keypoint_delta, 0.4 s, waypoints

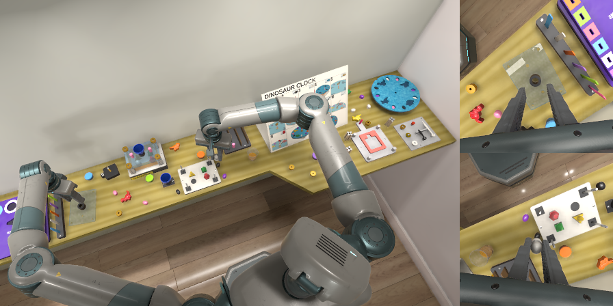R -85 1073 550, 1 100 0, -98 1 20, 21. L -649 1106 385, 0 100 0, -98 0 18, 42. Base. Camera 2041, -3 88 47, 100 3 0

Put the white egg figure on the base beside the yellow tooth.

R411520440478500509518500491 L501500500499501500499501500 B500500500
